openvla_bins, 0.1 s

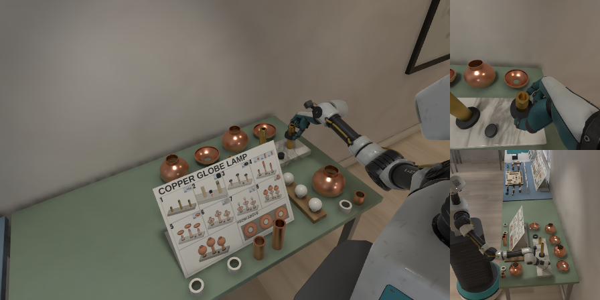R 291 -75 1242, -46 73 50, -16 -62 77, 32, tips 15 14 124, 15 77 125, 6 45 63, -10 43 56, -22 42 51. Base. Camera 857, -5 -77 -64

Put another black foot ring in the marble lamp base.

129 137 135 128 128 128 44 128 128 128 128 128 128 128 128 128 128 128 128 128 128 128 128 128 128
